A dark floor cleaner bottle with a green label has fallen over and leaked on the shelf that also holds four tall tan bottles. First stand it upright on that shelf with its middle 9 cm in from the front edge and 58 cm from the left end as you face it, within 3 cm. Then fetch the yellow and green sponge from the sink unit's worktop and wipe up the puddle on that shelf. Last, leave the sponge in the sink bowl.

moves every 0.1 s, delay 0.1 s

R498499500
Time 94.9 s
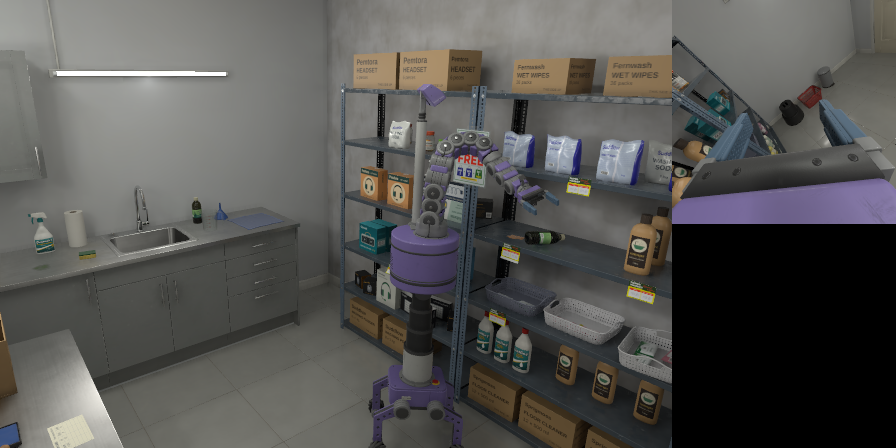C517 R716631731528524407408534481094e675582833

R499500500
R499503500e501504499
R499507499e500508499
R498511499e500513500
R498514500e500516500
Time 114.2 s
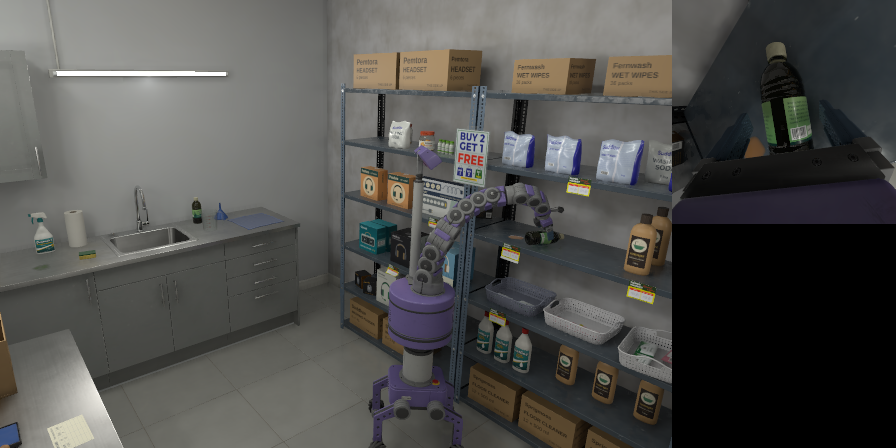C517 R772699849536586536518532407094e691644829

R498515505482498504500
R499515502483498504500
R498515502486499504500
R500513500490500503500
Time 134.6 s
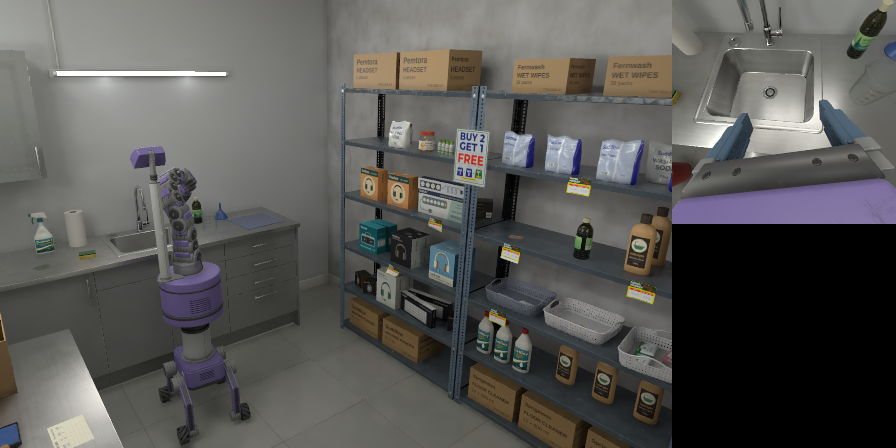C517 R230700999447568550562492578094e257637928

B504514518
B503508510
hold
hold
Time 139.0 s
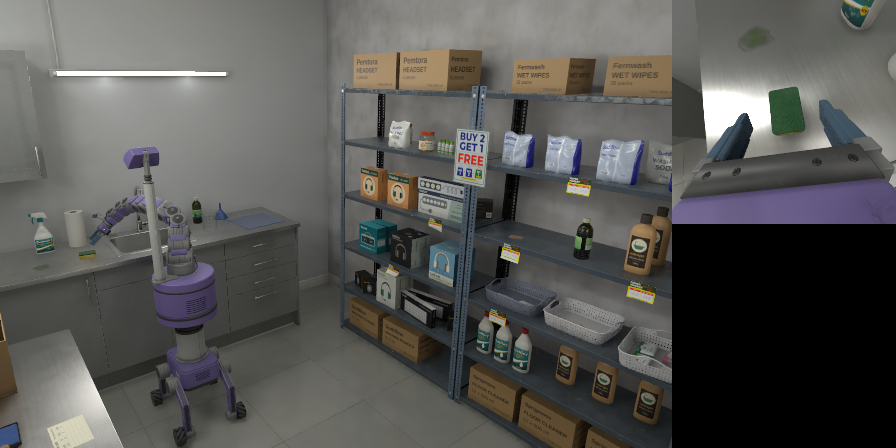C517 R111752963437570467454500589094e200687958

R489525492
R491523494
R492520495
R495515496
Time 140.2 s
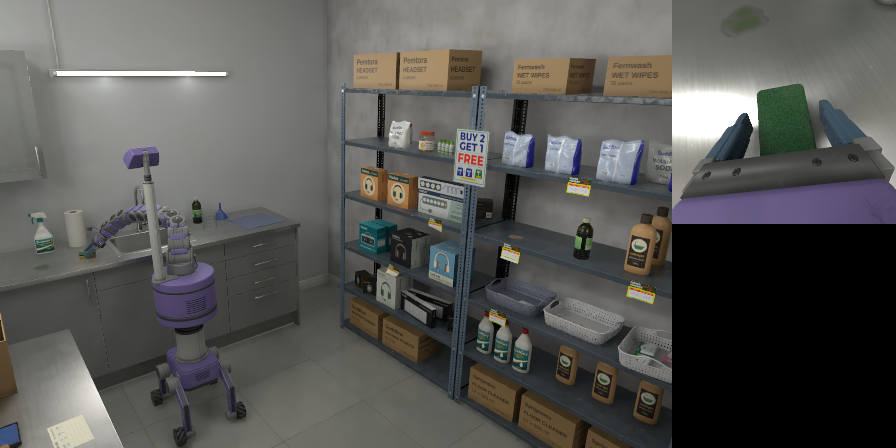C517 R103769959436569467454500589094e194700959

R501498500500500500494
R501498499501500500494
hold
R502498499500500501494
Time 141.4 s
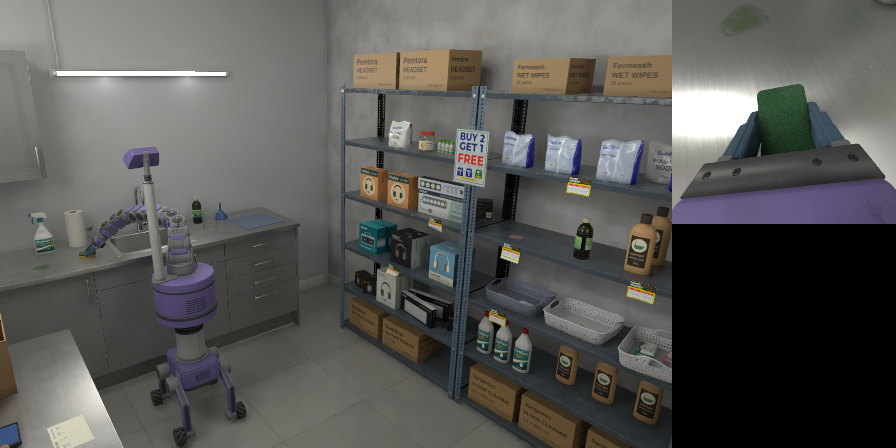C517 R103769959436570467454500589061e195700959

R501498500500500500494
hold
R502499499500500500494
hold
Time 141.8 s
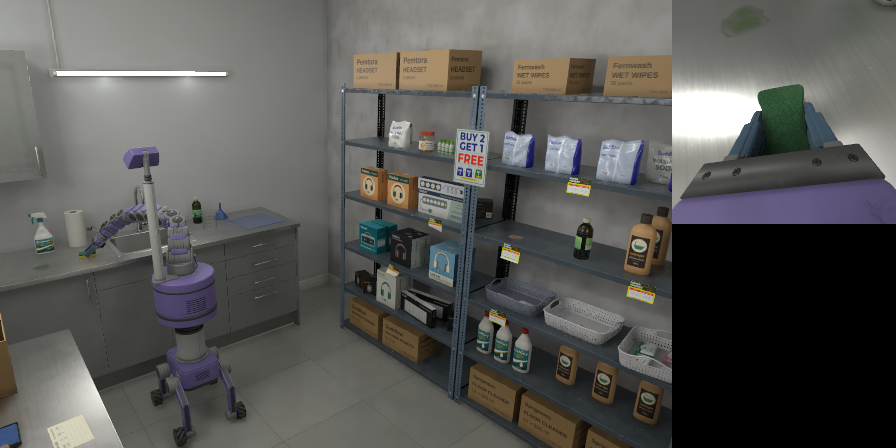C517 R103768959436570467454500589051e195700959

R501499500500500500495
hold
hold
hold
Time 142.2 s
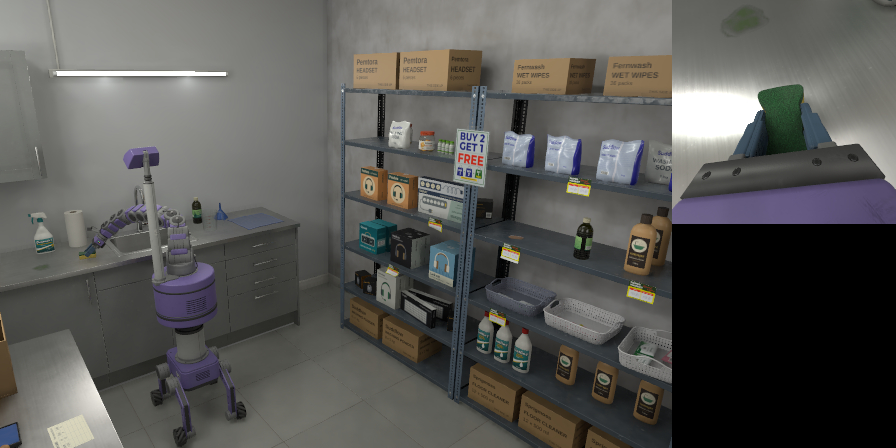C517 R103768959436570467454500589047e194700959

R502492499
R502484500
R502472500500502500500
R503462501500505499500
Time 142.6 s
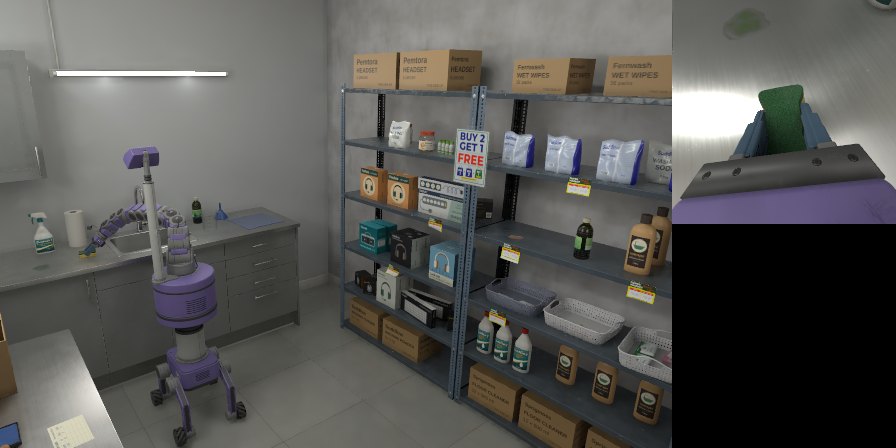C517 R104764959436570467454500589047e195695957

R507452502500509498500
R512447505500512497500
R519448508501515497500
R525451511501516497500
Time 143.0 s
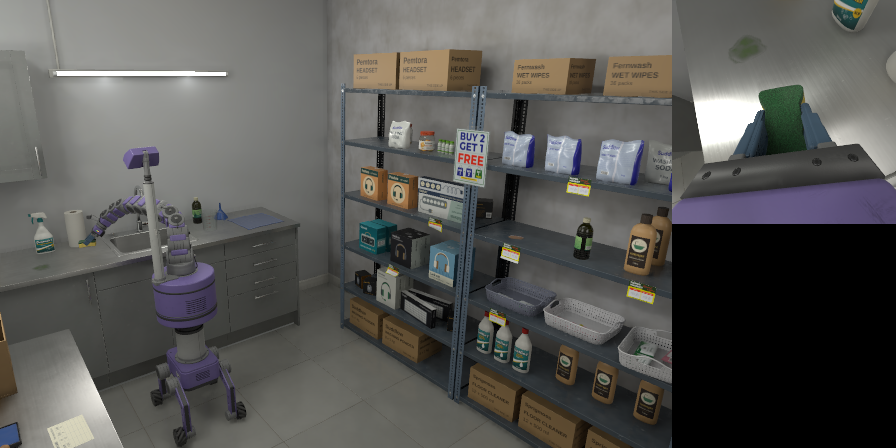C517 R107744962434572478468500595047e198675945

R530454514500516498500
R535459517500516498500
R540462519500515498500
R542466520500514498500
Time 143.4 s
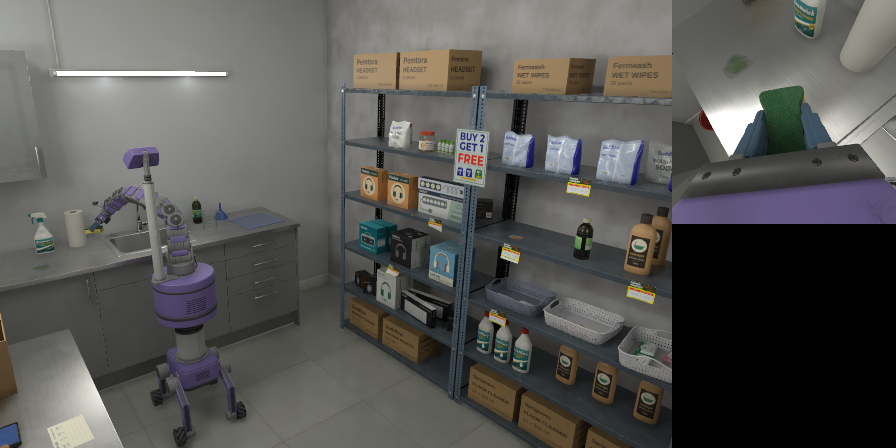C517 R120725968432573495492500600047e207659933

R544469522501513499500e523473486
R547471523501512499500
R548474522500512499500
R549476524500512500500
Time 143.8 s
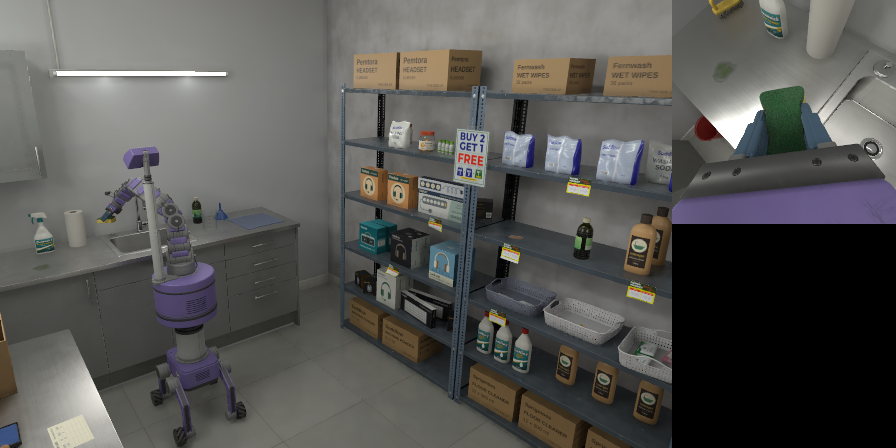C517 R139712978433574508512500599047e218648926

R548477524501510500500
R550479524501510500500
R550481525500510500500
R551481524500509500500e526486502
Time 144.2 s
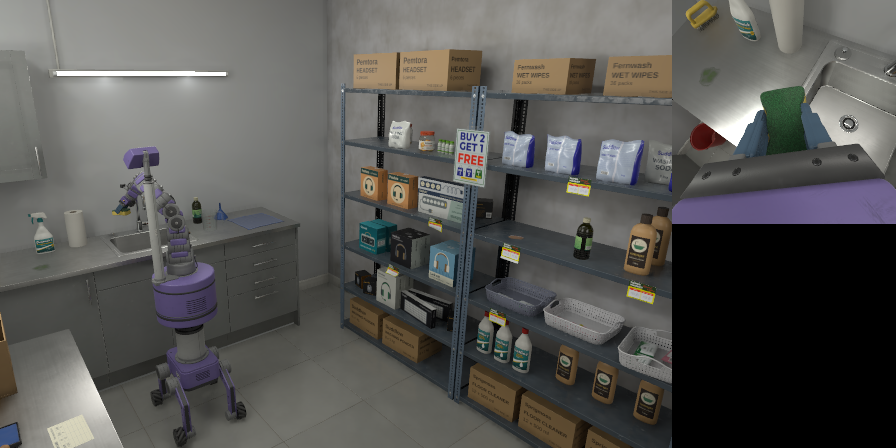C517 R159703987434573519527499596047e229641924

R551484524500509500500e527487504
R552485524500509501500
R553485524501508501500
R552485525501508501500
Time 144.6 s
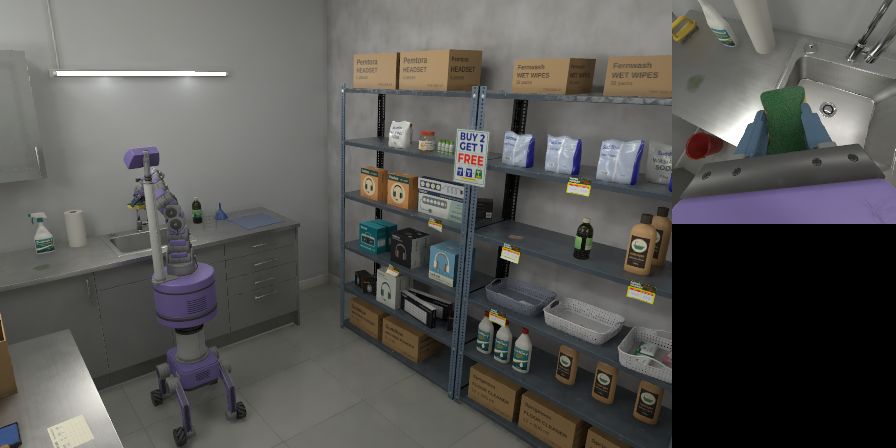C517 R181695997436571528540500592047e241636925

R552486525500508500500
R551487524500508501500
R547488522501507501500
R540490519501506501500
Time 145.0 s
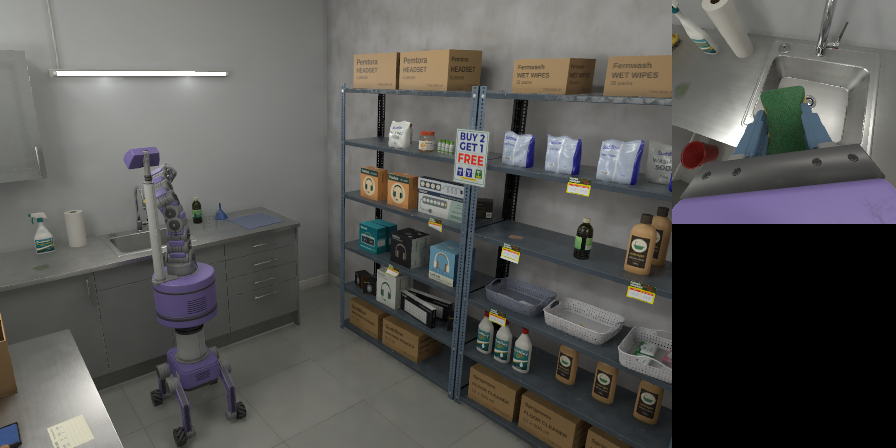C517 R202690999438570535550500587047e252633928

R529493514
R518496508500502500500
R509498503
R503499499500501500500
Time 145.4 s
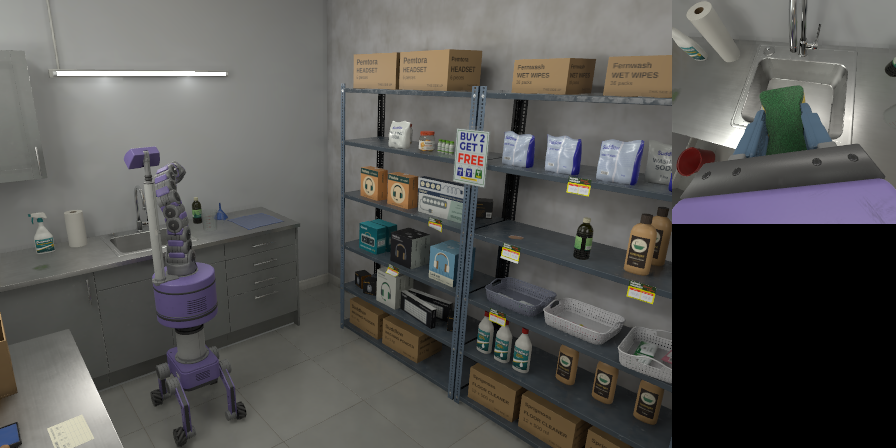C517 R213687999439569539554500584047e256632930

R501499499
hold
hold
B499497497
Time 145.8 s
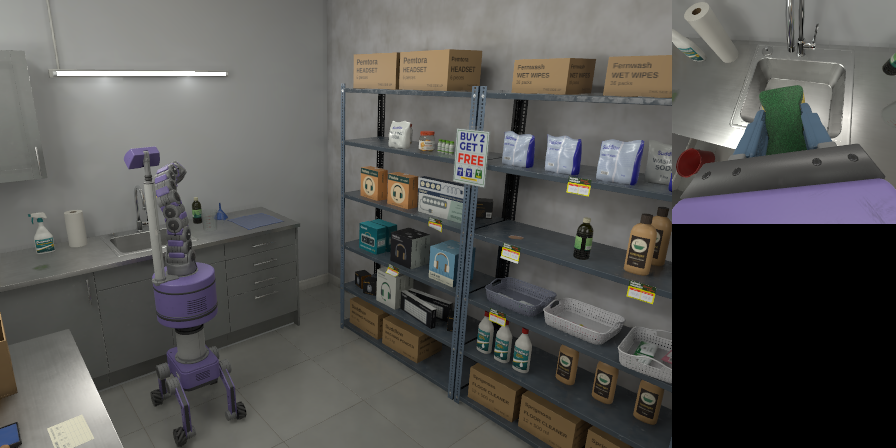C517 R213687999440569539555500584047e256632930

B498492491
B496487484
B494481477
B492475471
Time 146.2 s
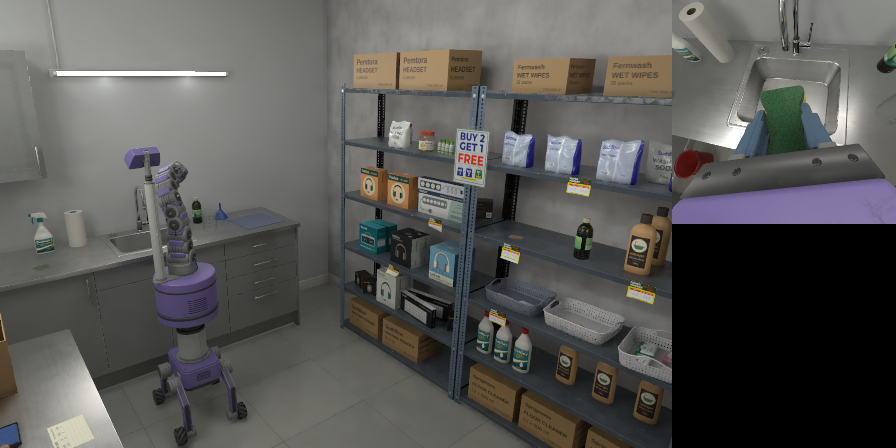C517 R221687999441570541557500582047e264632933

B491470464
B489466458
B487462453
B485457448
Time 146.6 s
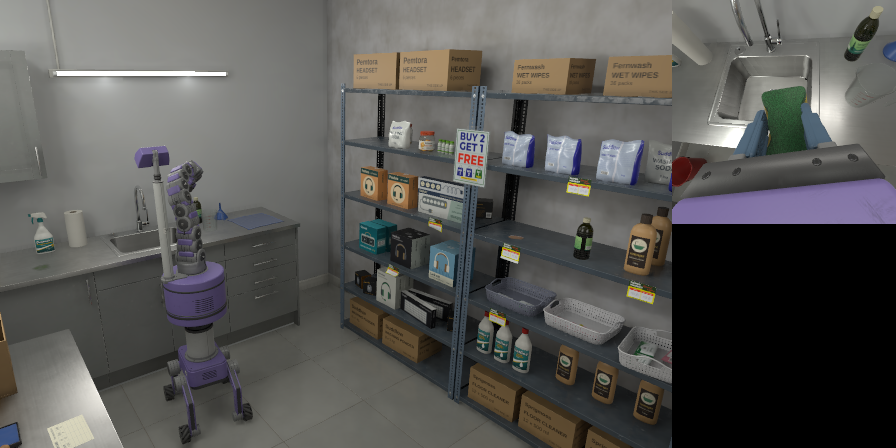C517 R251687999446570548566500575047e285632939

B484453442
B482450438
B480446433
B479442429
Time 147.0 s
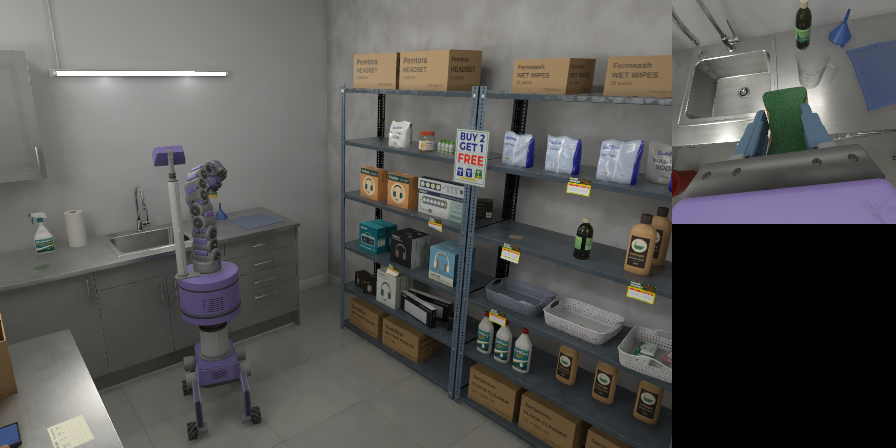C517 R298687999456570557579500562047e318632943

B479439426
B477437422
B476436420
B475434418
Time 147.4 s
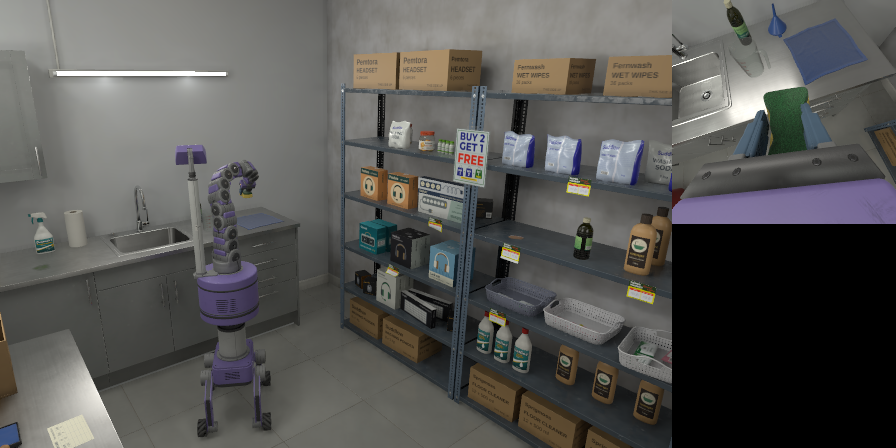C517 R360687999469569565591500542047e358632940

B475432416
B474432416
B474432416
B474431415
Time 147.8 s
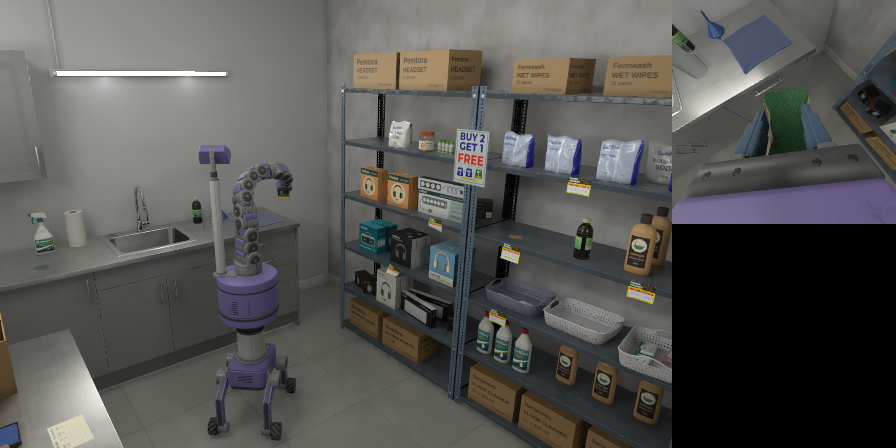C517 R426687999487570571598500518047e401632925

B475432416
B475433417
B476435419
B477437422
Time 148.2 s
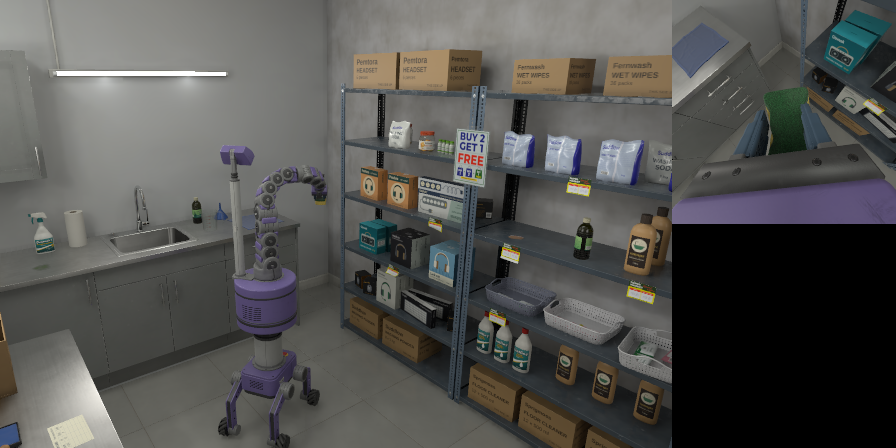C517 R486687981505569572600500493047e438632900

B478440425
B479442428
B480444431
B481447435
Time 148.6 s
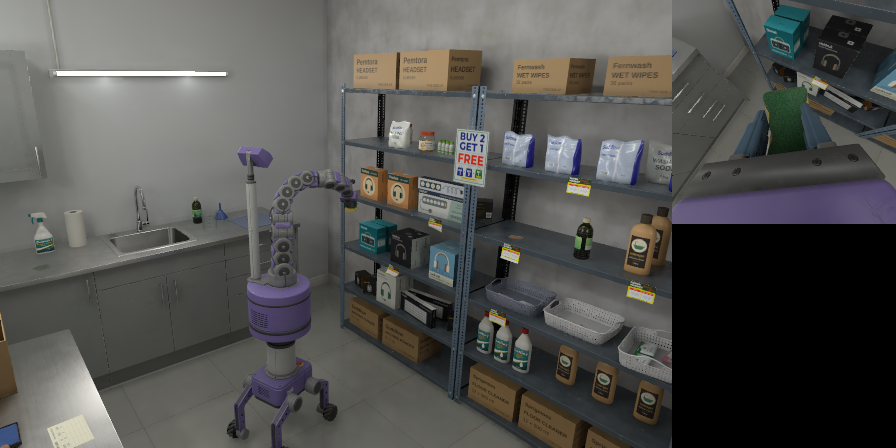C517 R529687940521569569596500470047e464632872

B483451440
B484455445
B486459450
B488465457
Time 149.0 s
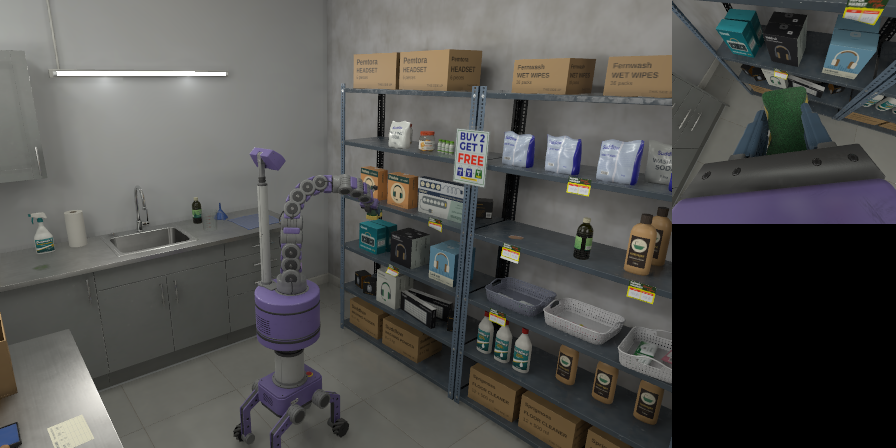C517 R557687900533569564589500454047e480632847

B490469462
B492474468
B494479475
B495485481
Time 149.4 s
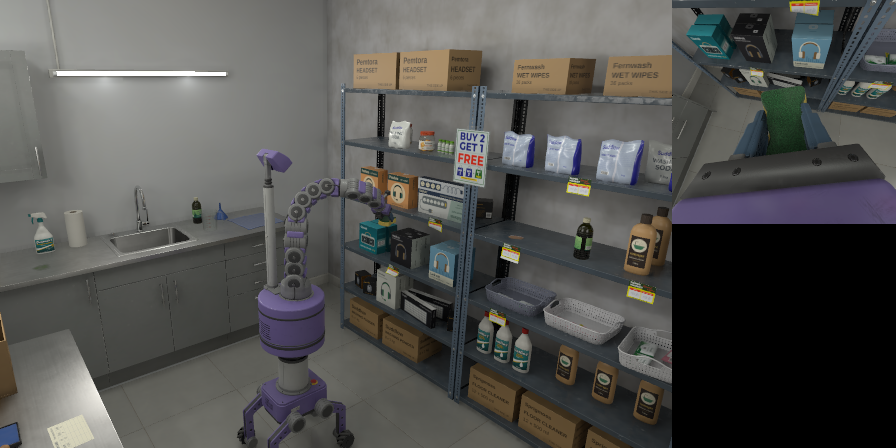C517 R570687874540569560583500445047e487632831

B496490488
B499495495
B503498498
B510499496
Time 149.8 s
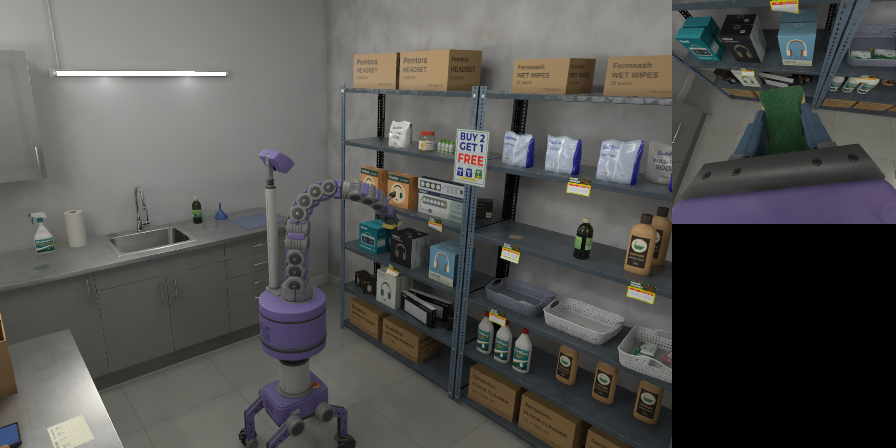C517 R573687866542569559581500442047e488632827

R499499500 B518497493
B526494491
B534492488
B541490485
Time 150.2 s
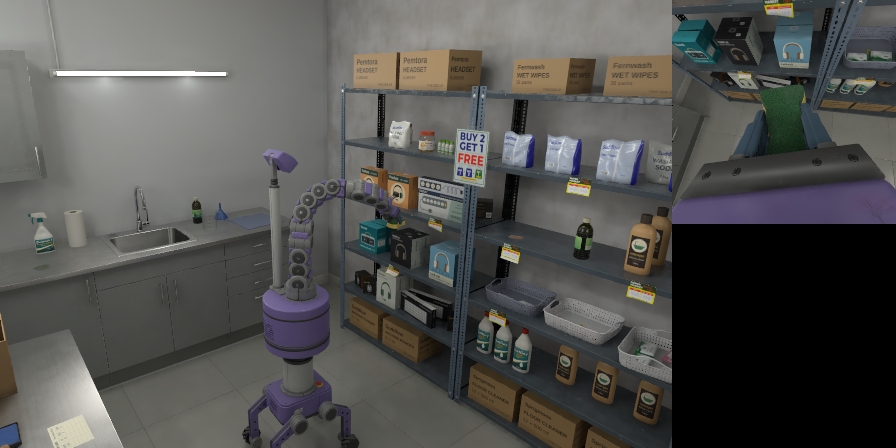C517 R582687867543569557580500440047e499632830

B547489482
B553488480
B558487478
B562486477
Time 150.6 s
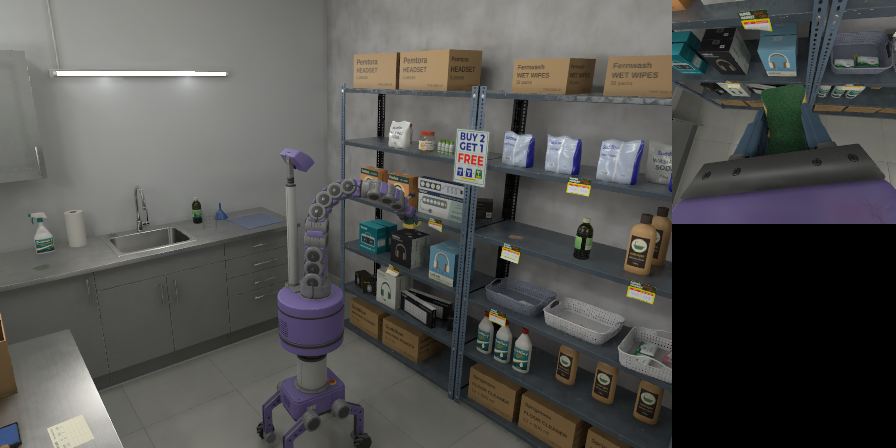C517 R606687866546569555577500436047e523632834

B565486475
B568485474
B568484474
B569483474
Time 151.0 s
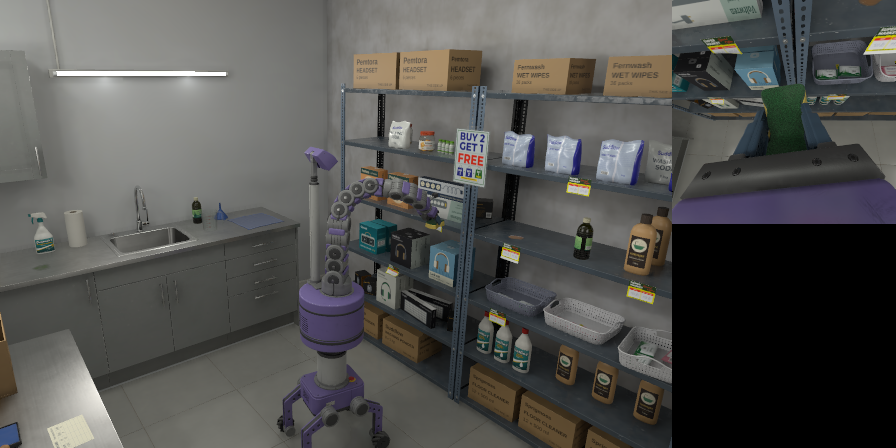C517 R638687864550569551571500430047e553632838

B568484474
B566485475
B564485476
B560486478
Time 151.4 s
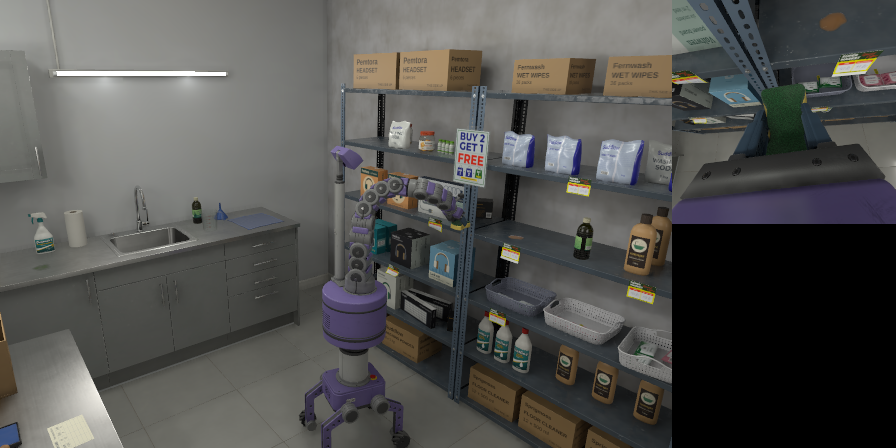C517 R671687858554569547566500425047e583632839

B555488479
B549489481
B544490483
B537492486
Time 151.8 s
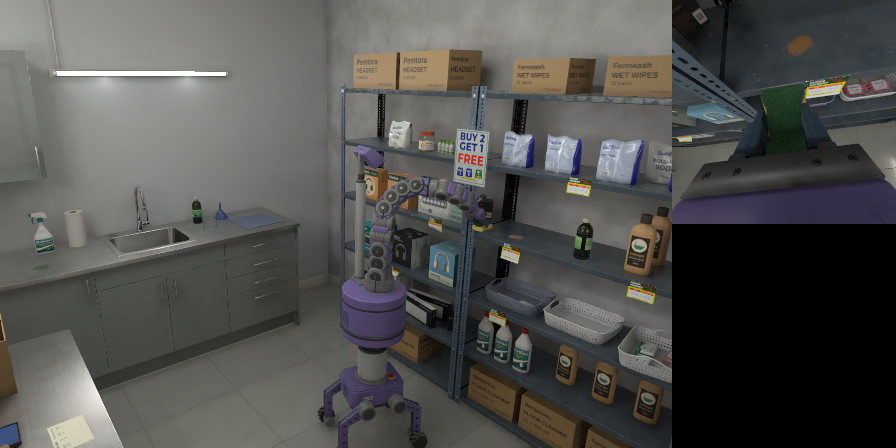C517 R696687852557569544561500421047e606632839

B531493489
B522495492
B514497495
hold
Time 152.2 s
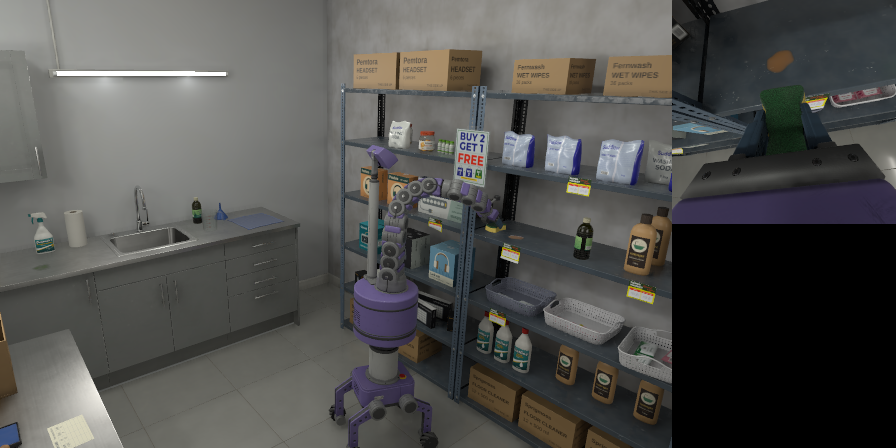C517 R709688848558570542559500419047e616632838

hold
hold
hold
hold
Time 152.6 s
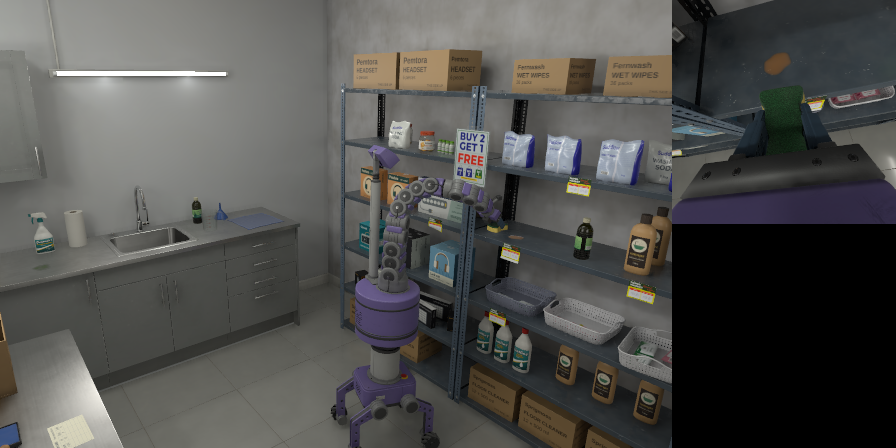C517 R709687848558569542558500419047e617632838

hold
R504500502
R510502504
R519506507
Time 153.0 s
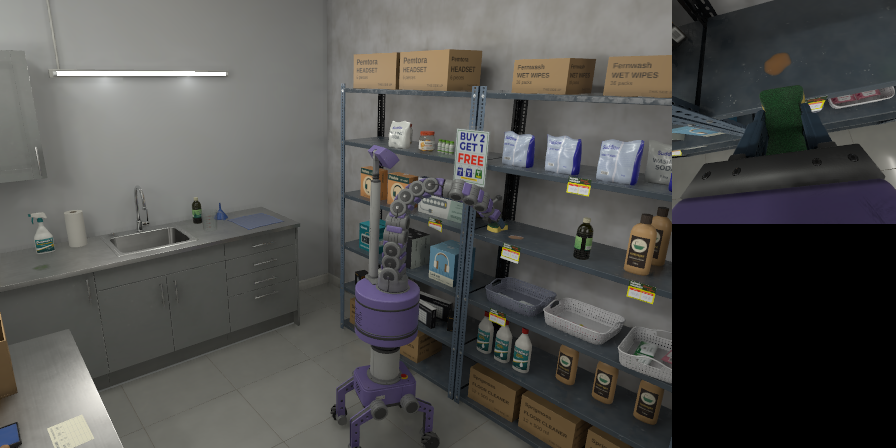C517 R711688849558570542558500419047e619632838

R527508510
R536510513
R541511514
R543513515
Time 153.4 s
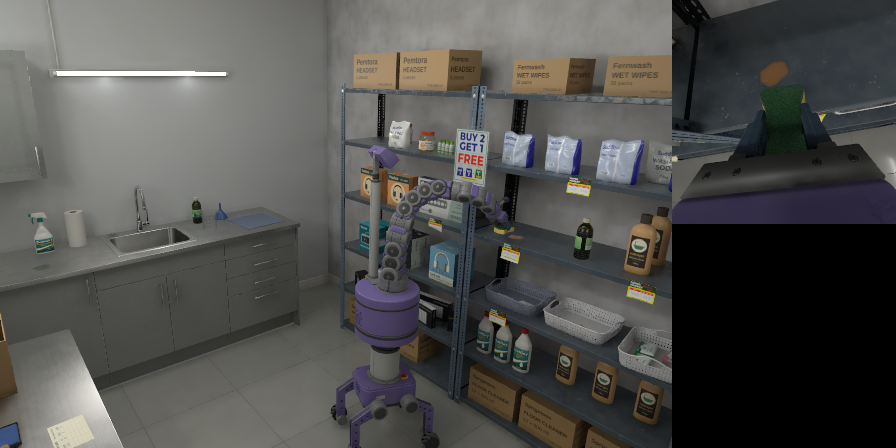C517 R724692854558570542559500419047e633638839

R542512515
R540512515
R539513515
R533513514
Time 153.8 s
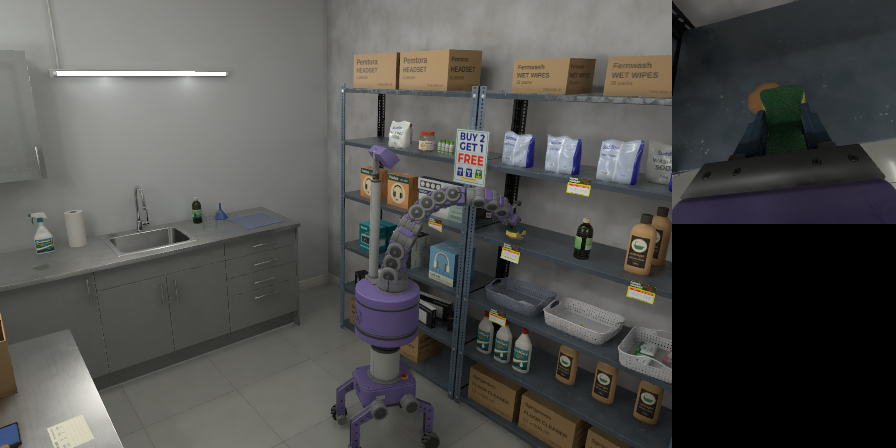C517 R743699860557570542559500419047e649648838

R527514512
R519513510
R513511508
R506507506
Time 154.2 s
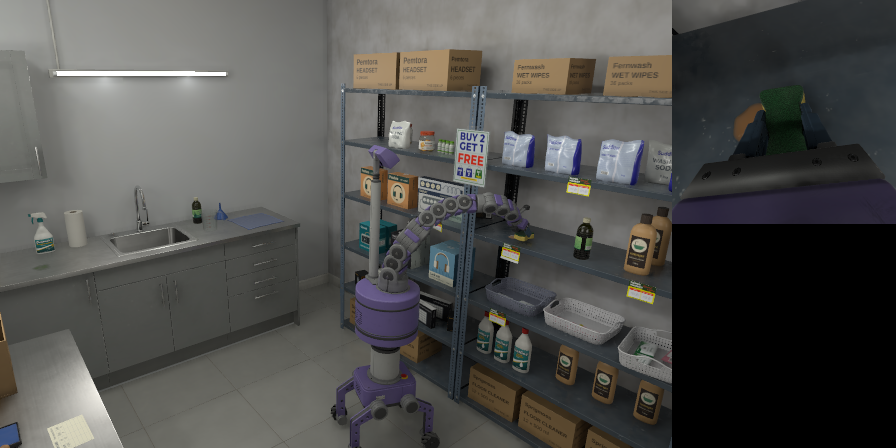C517 R754706865558570542559500419047e658656837

R503505503
R501502501
hold
hold
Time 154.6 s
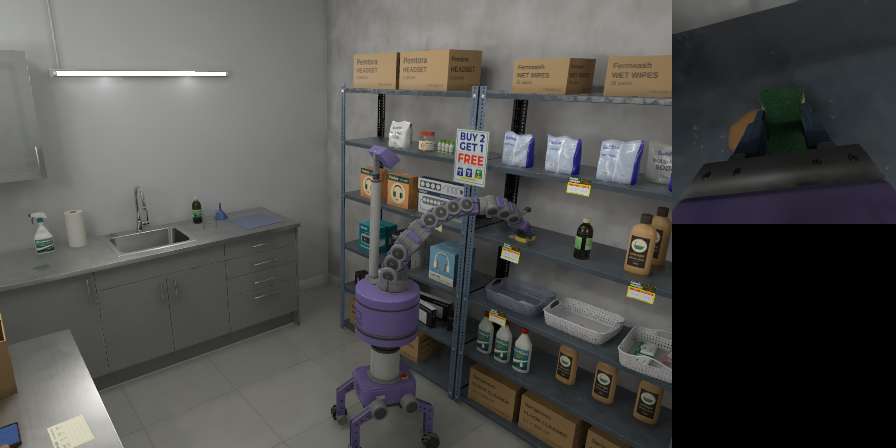C517 R755708867558570542559500419047e659657837

R497499503
R494500507
R489500513
R484500519
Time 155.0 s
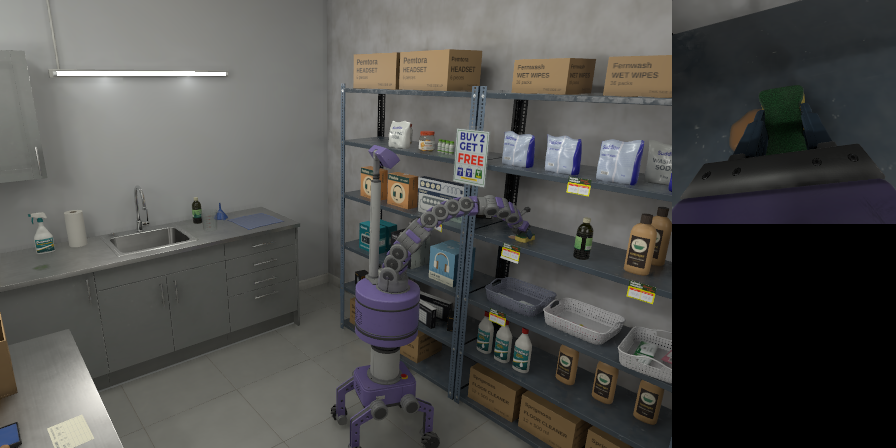C517 R754709868558569542558500419047e657656840

R481499524
R480499526
R480500527
R479500527
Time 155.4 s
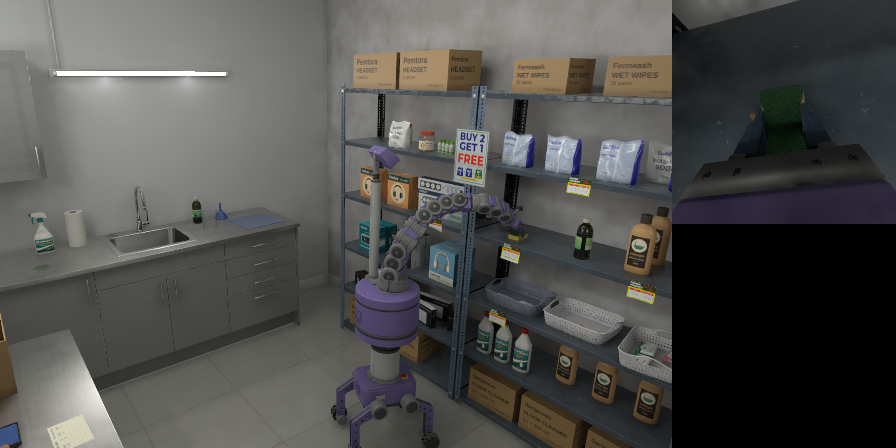C517 R747709878559569542558500419047e650654851

R483500520
R490500511
R501500499
R510500486
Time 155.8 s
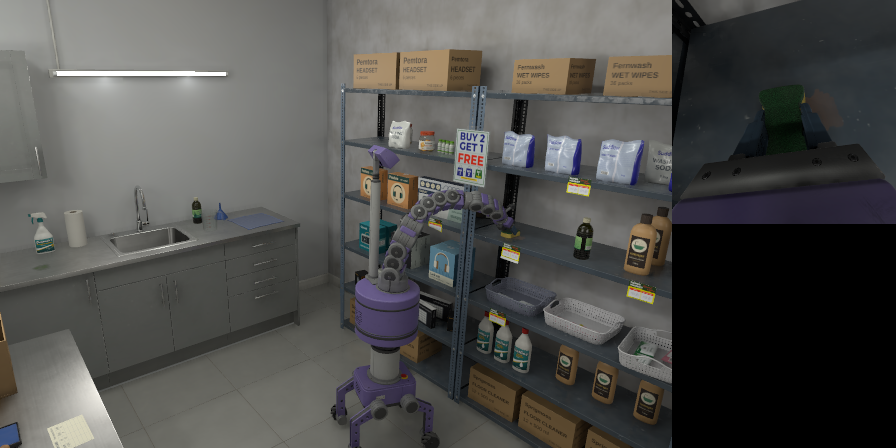C517 R741709886559569542558500419047e646653856

R517501477
R521501473
R521500472
R520500472
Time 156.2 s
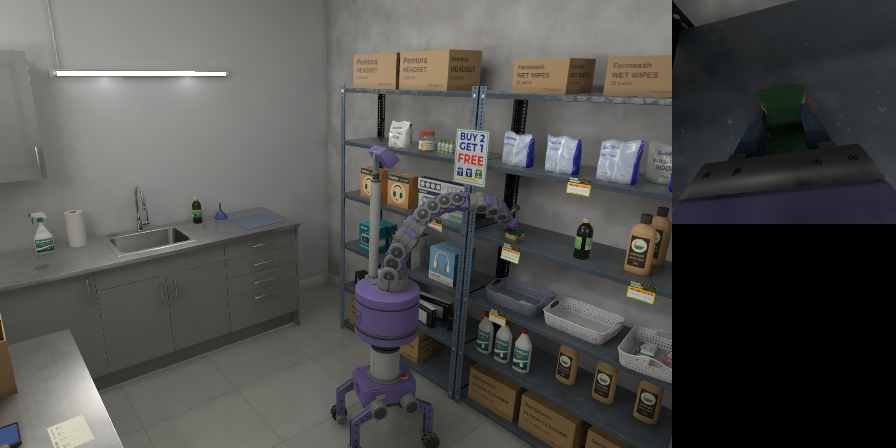C517 R748709877558570542559500419047e654655846

R515500478
hold
R496500502500500499500
R486500514
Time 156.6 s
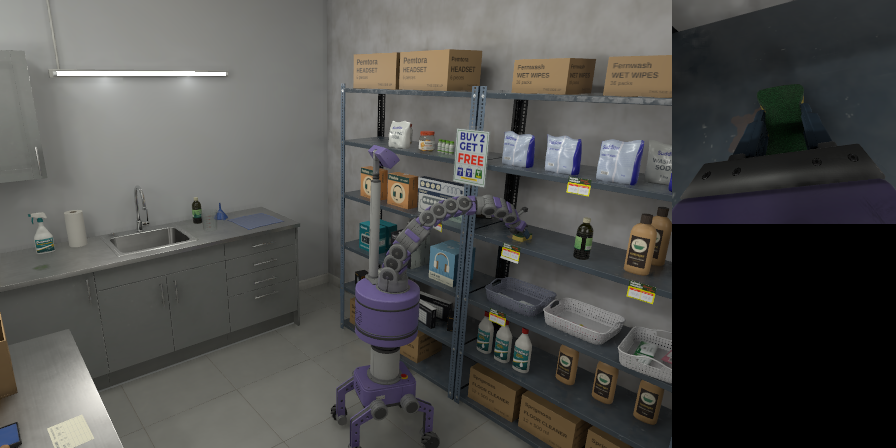C517 R753709871558569543559500419047e656657842

R480499522
R478500525
R478500525
R479500524
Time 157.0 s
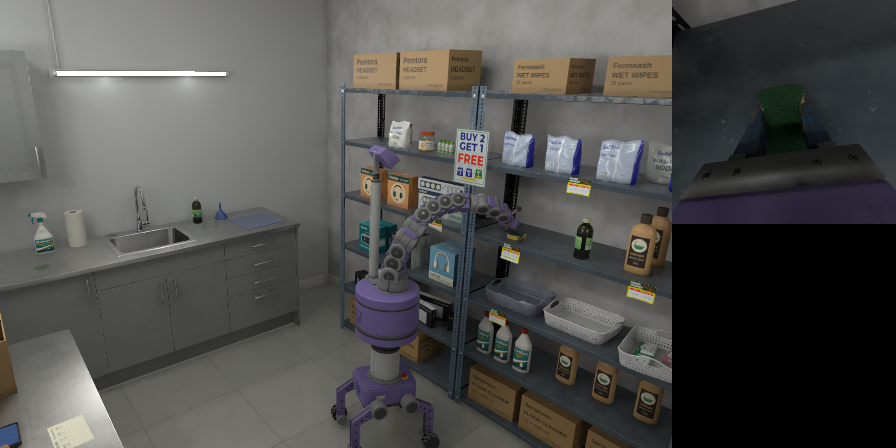C517 R745709880559569542559500419047e648654853

R482501521
R487501515
R492500508
R496500503
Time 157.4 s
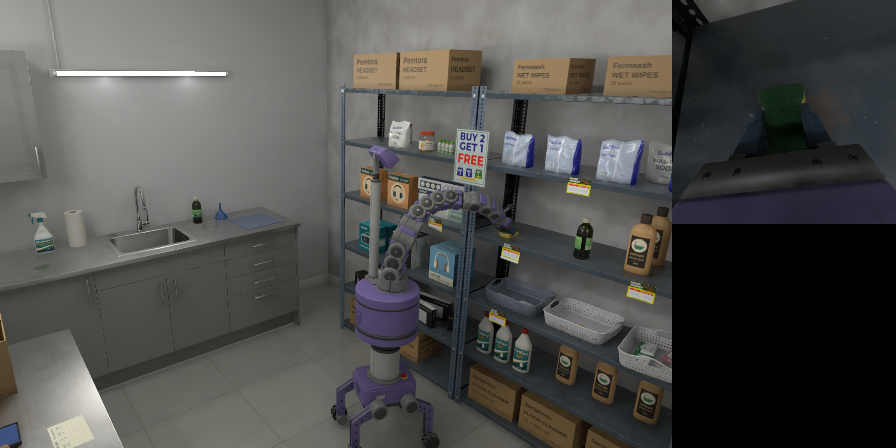C517 R739709888559569542559500419047e643653859

hold
hold
R497495498
R494489496
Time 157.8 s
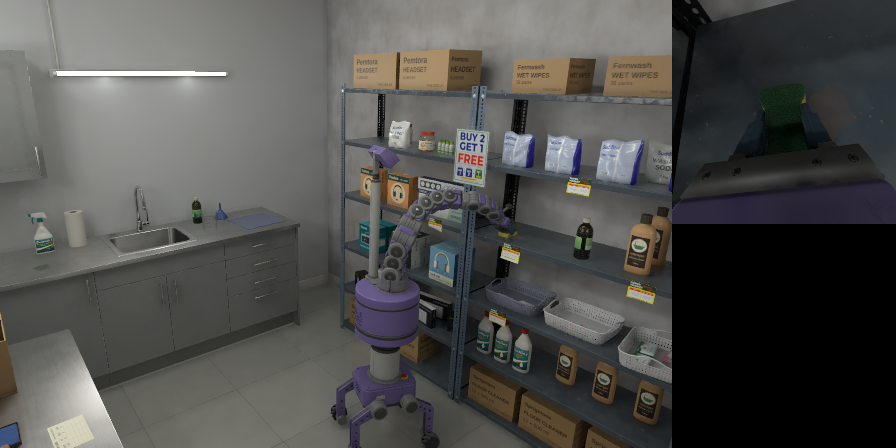C517 R739709888559569542559500419047e643653860

R490482489
R485477481
R480476472
R475477467
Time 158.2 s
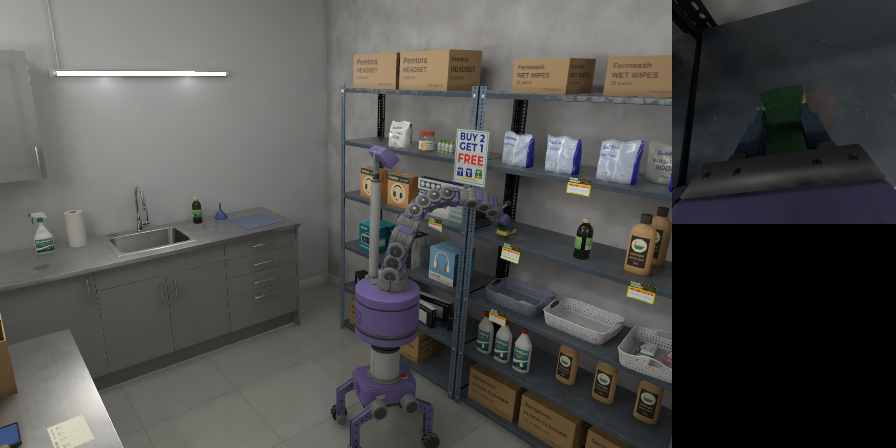C517 R734702883559569542559500419047e636647857

R472479462500500501500
R472481459
R473481458
R472483459
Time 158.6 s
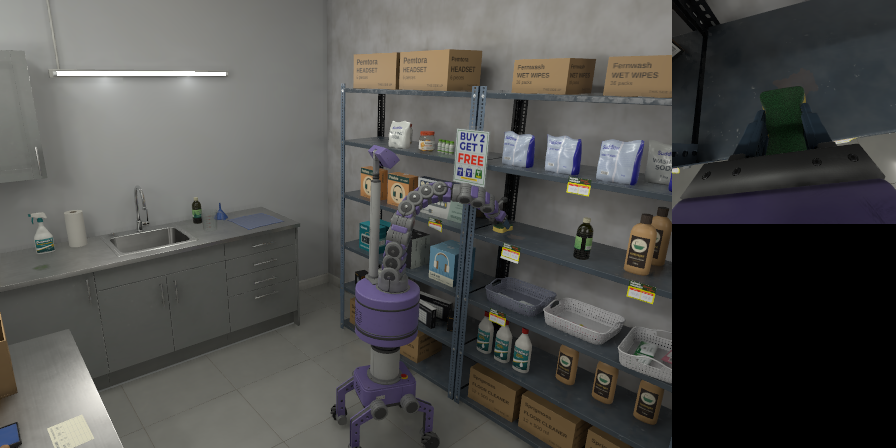C517 R722693867559569543559500419047e626639850

R475484463
R478485468
R484490477
R491494485
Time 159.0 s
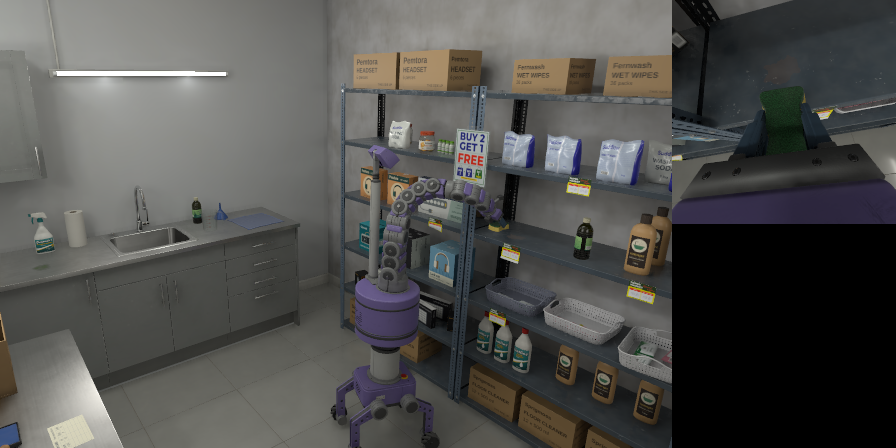C517 R712687852558569543559500419047e619634844

R495497492
hold
R499498500500499501500
hold
